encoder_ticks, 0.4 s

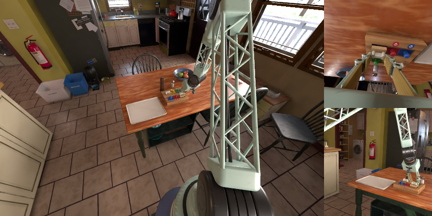R joints 29 51 110 -48 -19 25, 863 -362 98, 57 -3 -82, 5 100 0, 51. Torso joints 157. Camera 55 180 838, 65 -26 -71, -37 -93 0
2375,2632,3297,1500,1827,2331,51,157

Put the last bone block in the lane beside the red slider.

2375,2645,3295,1523,1820,2307,48,157
